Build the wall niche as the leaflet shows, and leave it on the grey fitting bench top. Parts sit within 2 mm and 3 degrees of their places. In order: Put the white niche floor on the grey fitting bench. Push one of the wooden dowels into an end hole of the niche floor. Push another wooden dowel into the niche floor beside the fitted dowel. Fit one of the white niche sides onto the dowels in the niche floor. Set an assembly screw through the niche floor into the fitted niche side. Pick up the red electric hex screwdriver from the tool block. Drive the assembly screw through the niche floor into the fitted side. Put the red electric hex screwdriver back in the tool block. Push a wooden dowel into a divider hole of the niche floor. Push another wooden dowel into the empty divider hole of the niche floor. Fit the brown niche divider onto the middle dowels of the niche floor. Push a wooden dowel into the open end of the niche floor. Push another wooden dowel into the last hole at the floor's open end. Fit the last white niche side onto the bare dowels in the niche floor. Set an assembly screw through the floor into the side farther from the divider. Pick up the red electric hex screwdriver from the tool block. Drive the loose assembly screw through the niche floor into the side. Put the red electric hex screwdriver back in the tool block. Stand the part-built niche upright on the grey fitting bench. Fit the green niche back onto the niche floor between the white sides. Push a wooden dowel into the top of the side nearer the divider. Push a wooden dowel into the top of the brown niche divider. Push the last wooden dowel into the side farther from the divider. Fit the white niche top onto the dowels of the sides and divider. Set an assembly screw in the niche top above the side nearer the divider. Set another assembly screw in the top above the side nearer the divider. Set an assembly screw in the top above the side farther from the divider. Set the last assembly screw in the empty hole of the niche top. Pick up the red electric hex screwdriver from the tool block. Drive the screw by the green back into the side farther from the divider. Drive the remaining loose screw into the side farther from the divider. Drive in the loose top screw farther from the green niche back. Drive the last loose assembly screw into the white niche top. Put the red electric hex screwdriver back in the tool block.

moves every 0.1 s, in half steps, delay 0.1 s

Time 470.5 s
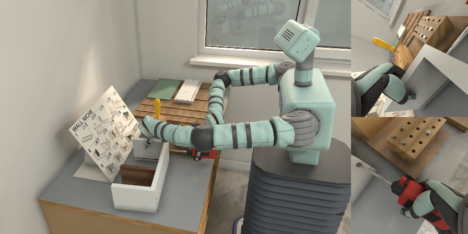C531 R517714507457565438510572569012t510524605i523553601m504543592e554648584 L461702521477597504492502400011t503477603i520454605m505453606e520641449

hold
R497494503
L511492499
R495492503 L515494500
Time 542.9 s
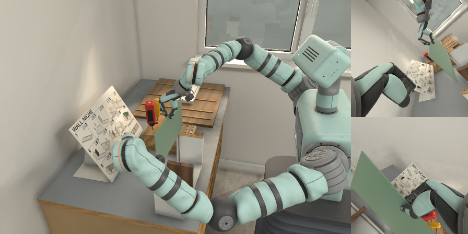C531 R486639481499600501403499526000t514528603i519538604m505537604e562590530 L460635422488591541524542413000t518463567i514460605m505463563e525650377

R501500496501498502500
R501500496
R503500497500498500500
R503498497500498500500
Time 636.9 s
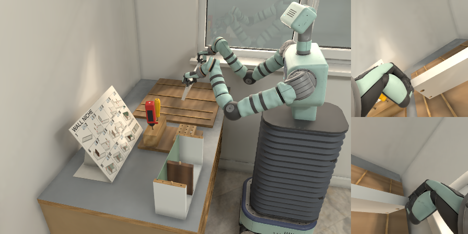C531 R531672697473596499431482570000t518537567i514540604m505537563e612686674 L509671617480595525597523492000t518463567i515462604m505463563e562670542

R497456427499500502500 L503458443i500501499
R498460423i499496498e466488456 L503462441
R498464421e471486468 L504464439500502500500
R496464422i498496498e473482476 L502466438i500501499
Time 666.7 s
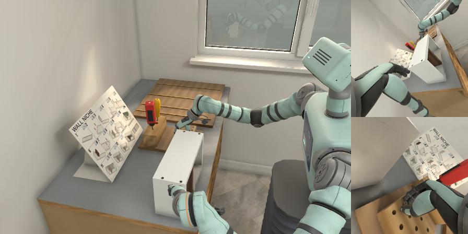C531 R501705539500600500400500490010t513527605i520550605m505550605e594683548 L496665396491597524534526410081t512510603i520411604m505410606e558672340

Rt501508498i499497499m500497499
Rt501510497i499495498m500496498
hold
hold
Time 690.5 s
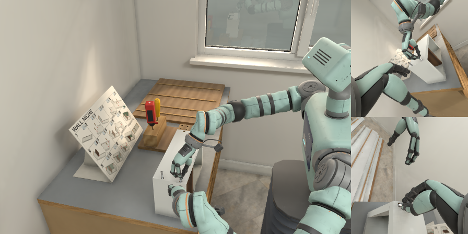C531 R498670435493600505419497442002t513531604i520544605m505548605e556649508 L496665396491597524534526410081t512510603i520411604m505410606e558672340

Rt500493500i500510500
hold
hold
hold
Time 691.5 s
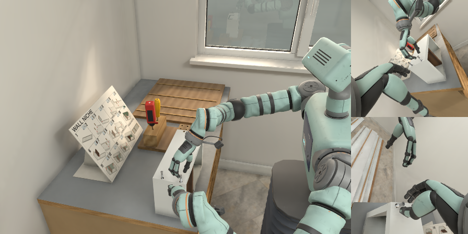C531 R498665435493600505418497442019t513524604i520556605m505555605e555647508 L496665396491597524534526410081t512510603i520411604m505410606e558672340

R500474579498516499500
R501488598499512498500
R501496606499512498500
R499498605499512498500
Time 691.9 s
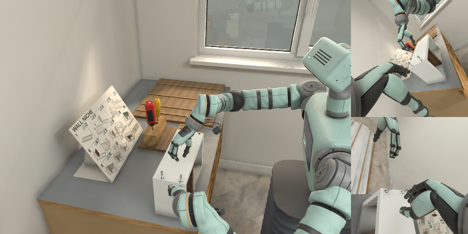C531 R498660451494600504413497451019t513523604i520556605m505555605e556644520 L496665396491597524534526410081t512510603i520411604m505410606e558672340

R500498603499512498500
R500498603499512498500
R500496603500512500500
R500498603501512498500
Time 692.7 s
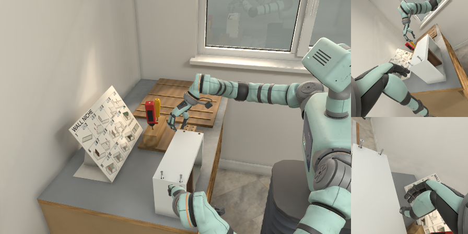C531 R497660497497600502405498468019t513523604i520556605m505555605e570647549 L496666396491597524534526410081t512510603i520411604m505410606e558672340

R502498602498512499500
R500496603498512499500
R500496603501512498500
R500500603501512498500
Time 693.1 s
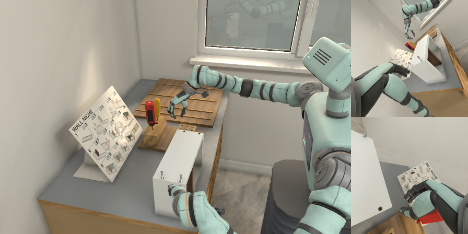C531 R496660520498600501403499476019t513523604i520556605m505555605e578647558 L496665396491597524534526410081t512510603i520411604m505410606e559672340

R500508601500512500500
R500520593498512499500
R500550570500510500500
R501578542500508500500
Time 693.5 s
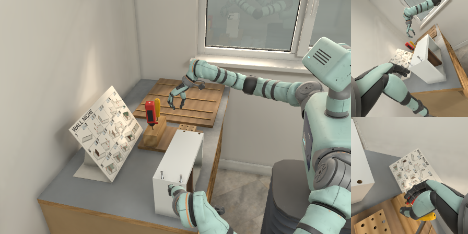C531 R495663542500600500401500485019t513523604i520556605m505555605e585647563 L496665396491597524534526410081t512510603i520411604m505410606e559672340

R501592519e515556491
R503596505500502500500
R502590499
R502576499502502501500
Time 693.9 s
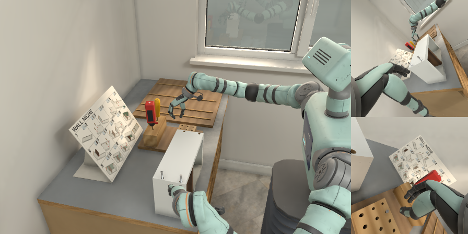C531 R495683548500600499401500489019t513523604i520556605m505555605e589658562 L496665396491597524534526410081t512510603i520411604m505410606e559672340

R502556499
R502534499
R502516499
hold
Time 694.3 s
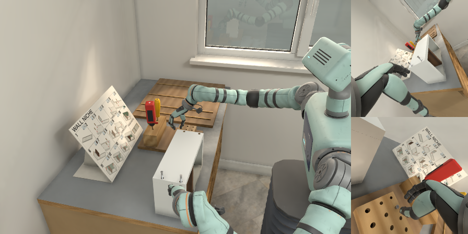C531 R495696548500600500401500490019t513523604i520556605m505555605e590664560 L496665396491597524534526410081t512510603i520411604m505410606e559672340

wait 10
R502496499
hold
hold
R502508501
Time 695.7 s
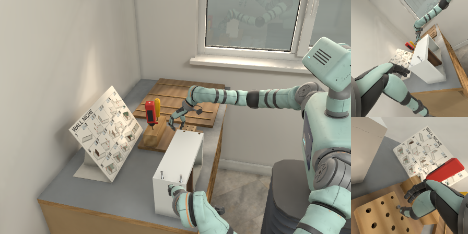C531 R495697548500600500401500490019t513523604i520556605m505555605e590664560 L496665396491597524534526410081t512510603i520411604m505410606e559672340

R502518501
R502522501
R502522501
R504520501
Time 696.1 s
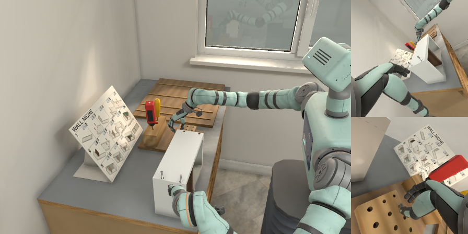C531 R495701548500600500401500490019t513523604i520556605m505555605e591666560 L496665396491597524534526410081t512510603i520411604m505410606e559672340

R504516501
R502508499
hold
R502496501
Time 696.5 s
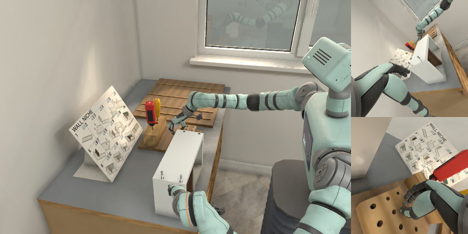C531 R495705548500600500401500490019t513523604i520556605m505555605e591668559 L496665396491597524534526410081t512510603i520411604m505410606e559672340

hold
Rt500503500i500498500m500498500
Rt500505500i500496500m500495500
hold
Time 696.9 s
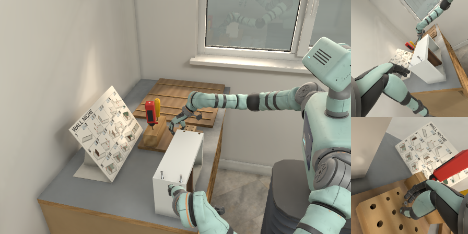C531 R495705548500600500401500490019t513524604i520555605m505555605e591668559 L496665396491597524534526410081t512510603i520411604m505410606e559672340

Rt500504500i500496500m500495500
Rt500504500i500496500m500495500
Rt500504500i500496500
Rt500501500i500499500m500499500
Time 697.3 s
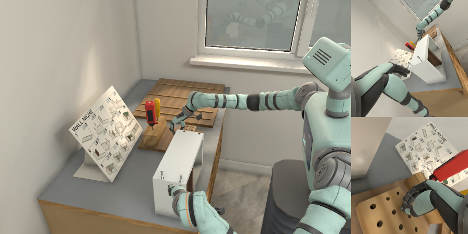C531 R495705548500600500401500490008t513529604i520550605m505549605e591668559 L496665396491597524534526410081t512510603i520411604m505410606e559672340

Rt501505498i499498499m500498499
Rt501509497i499496499m500496498
hold
Ri499496499
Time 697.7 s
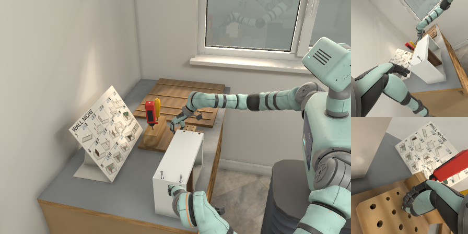C531 R495705548500600500401500490003t513532604i520549605m506546605e591668559 L496665396491597524534526410081t512510603i520411604m505410606e559672340

Ri499495498
hold
hold
R502480501
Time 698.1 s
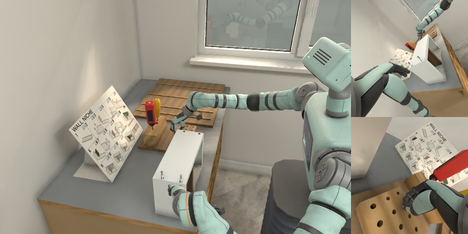C531 R495705548500600500401500490000t513533604i519547605m506544604e591668559 L496665396491597524534526410081t512510603i520411604m505410606e559672340

R502462501
R502456499
R502456499
R502450501
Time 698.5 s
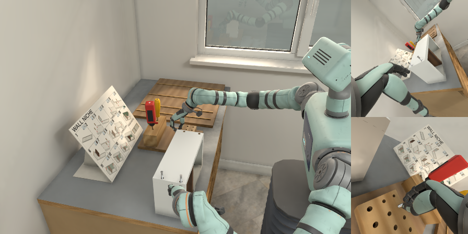C531 R495699548500600500401500490000t513534603i520547605m506544604e591665560 L496665396491597524534526410081t512510603i520411604m505410606e559672340

R502444501
R502430499
R502412501
R504404499
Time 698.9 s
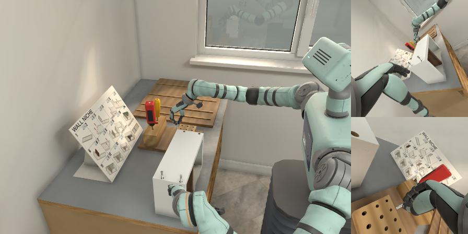C531 R495686548500600500401500490000t513534603i520547605m506544604e589659562 L496665396491597524534526410081t512510603i520411604m505410606e559672340

R503402495
R507408475
R510420453
R514448429
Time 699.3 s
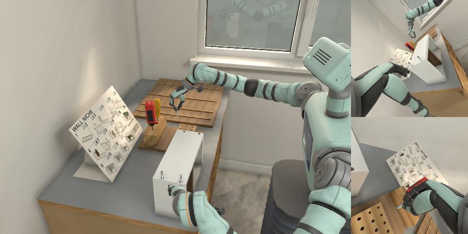C531 R496666546500600500401500490000t513534603i520547605m506544604e586649563 L496665396491597524534526410081t512510603i520411604m505410606e559672340

R517476411498502499500
R519492404
R519496406
R516498415e473504476
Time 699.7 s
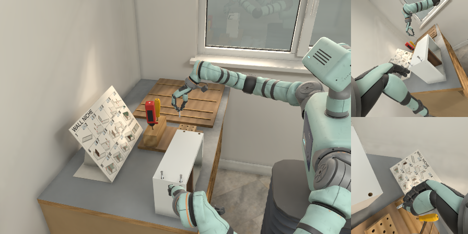C531 R499659527500600500400500491000t513535603i520547605m506544604e582645562 L496665396491597524534526410081t512510603i520411604m505410606e559672340

R514502429e475508477
R511510457
R507518483i499496499
R503514497
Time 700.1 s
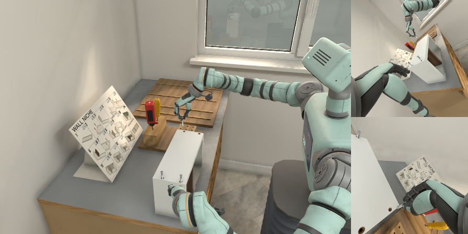C531 R502660512500600500400500491000t513535603i520547605m506544604e578646558 L496666396491597524534526410081t512510603i520411604m505410606e558672340

Rm500500501
Ri499495498
hold
Rm500499499
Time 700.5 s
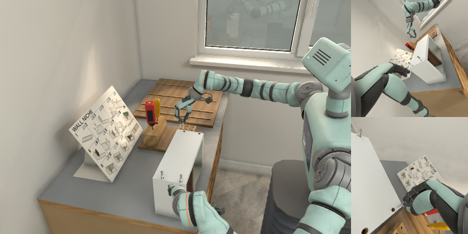C531 R502663512500600500400500491000t513535603i519548605m506544604e578647558 L496665396491597524534526410081t512510603i520411604m505410606e558672340

hold
Rt500502500i500497499m500501500
hold
hold
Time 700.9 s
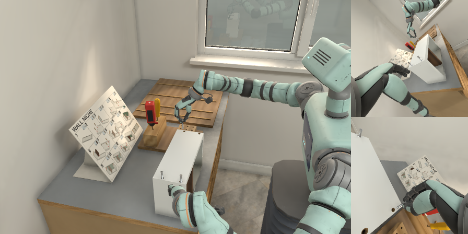C531 R502663512500600500400500491000t512534603i519547605m506544604e578647558 L496665396491597524534526410081t512510603i520411604m505410606e558672340

R506500502t501503499
R508502502498500501500
R507502504495500503500
R507502504496500501500
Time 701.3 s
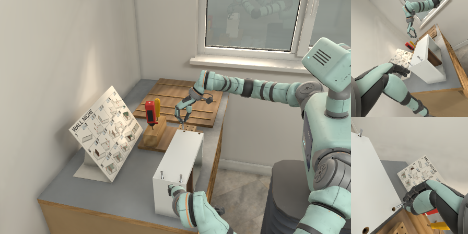C531 R502663512500600499400500491000t512534604i520547605m505545604e579648558 L496665396491597524534526410081t512510603i520411604m505410606e558672340

R508502502496500501500m500499500
R506502502496500501500
R506504502498500501500
R504506501498500501500
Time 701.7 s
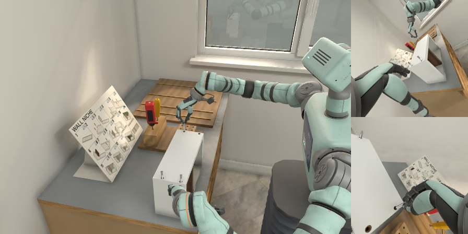C531 R503664512499600496400498491000t512534604i520547605m505544604e581649559 L496665396491597524534526410081t512510603i520411604m505410606e558672340

R504508501
R504510501
R502512501
R502512501
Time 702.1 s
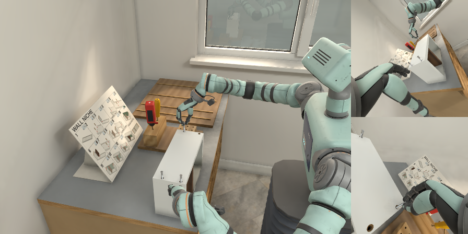C531 R503667512498600495400498491000t512534604i520547605m505544604e582651560 L496665396491597524534526410081t512510603i520411604m505410606e558672340

R502510501
R504510501t501502499
hold
hold
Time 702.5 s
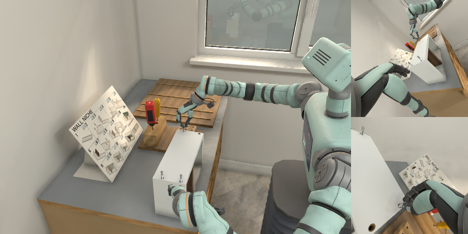C531 R503670512498600495400498491000t512534604i520547605m505544604e582653559 L496665396491597524534526410081t512510603i520411604m505410606e558672340

Rt502503499
hold
hold
hold
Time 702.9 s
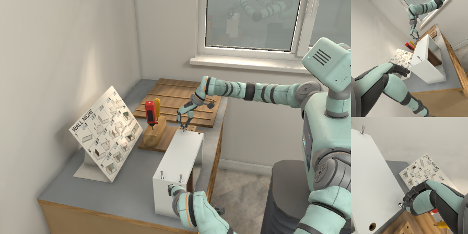C531 R503670512498600495400498491000t513534603i520547605m505544604e582653559 L496665396491597524534526410081t512510603i520411604m505410606e558672340

Rt500501500i500498500m500501501
hold
Rm500501500
Rm500499499
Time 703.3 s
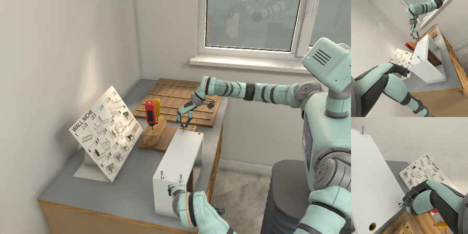C531 R503670512498600495400498491000t513533604i520547605m505545605e582653559 L496665396491597524534526410081t512510603i520411604m505410606e558672340

hold
Rt500501500i500499500m500500501
Rt500499500i500501500m500501501
Ri500502500m500502501
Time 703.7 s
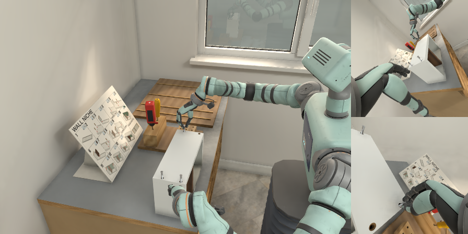C531 R503670512498600495400498491000t512533604i520547605m505544605e582653559 L496665396491597524534526410081t512510603i520411604m505410606e558672340

Rt500498500i500503500m500503500
Rt500497500i500503500m500504500
Rt500494500i500506500m500508500
Rt500493500i500506500m500508500
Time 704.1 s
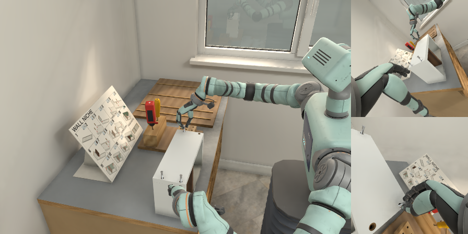C531 R503670512498600495400498491005t512531604i521550605m505547605e582653559 L496665396491597524534526410081t512510603i520411604m505410606e558672340

hold
hold
Rt501498500
hold
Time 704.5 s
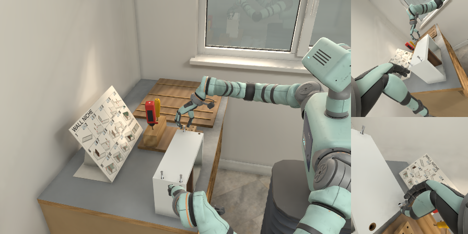C531 R503670512498600495400498491018t512525604i521555605m506555605e582653559 L496665396491597524534526410081t512510603i520411604m505410606e558672340

hold
hold
R502478501
R502466507
